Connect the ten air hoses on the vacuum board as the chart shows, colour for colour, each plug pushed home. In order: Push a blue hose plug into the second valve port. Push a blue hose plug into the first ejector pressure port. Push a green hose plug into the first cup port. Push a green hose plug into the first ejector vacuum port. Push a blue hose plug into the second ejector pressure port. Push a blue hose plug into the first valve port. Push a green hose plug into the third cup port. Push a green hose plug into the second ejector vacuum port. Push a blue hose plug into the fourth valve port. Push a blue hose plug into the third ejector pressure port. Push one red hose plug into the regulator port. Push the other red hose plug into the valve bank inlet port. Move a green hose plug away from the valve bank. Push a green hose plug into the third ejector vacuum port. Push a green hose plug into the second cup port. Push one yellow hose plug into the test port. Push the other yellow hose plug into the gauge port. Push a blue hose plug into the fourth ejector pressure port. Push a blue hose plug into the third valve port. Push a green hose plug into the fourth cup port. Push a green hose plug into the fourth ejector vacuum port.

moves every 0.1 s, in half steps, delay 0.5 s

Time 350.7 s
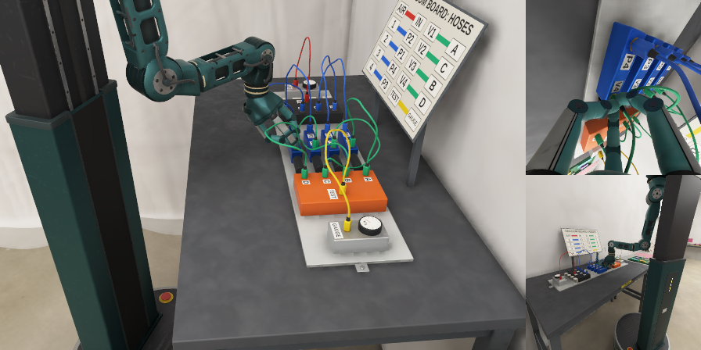C533 R516648514560579489578439486002t500501644i512507652m489506652e444589476

R492478503t500499500i501501500
R477464505t500501500m501500501
R461452506i499499500
R440448507m501499500
R424454503t500498500i502501500m498501500
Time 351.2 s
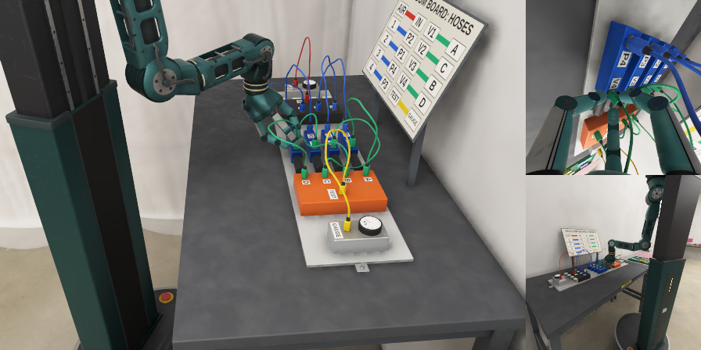C533 R515646513561579489577438486026t500479653i518510653m482510652e444589475

R415482492t500492500i507504500m493504500
R414514483t500487500i511507500m488507500
R429526481t500483500i515508500m485508500
R449520487t500485500i514508500m486508500
R474510493
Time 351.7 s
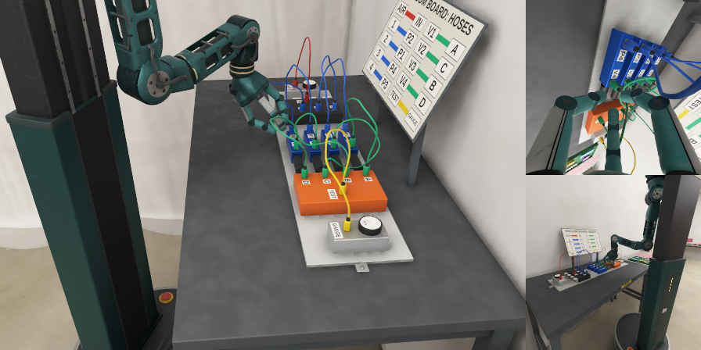C533 R505635515561579489577438486025t500479653i518511653m482510653e440589472

R492504498
hold
hold
hold
hold
